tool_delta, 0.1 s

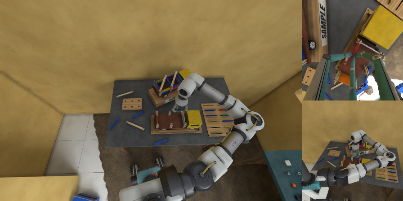R 189 858 406, 1 100 2, 2 2 -100, 1, tips 0 -9 199, 5 3 199, -4 3 199. Base. Camera 1816, 0 87 50, 100 0 0

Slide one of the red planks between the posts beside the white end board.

R500500506500500500499t499513495i490493496m510491495 B500500500
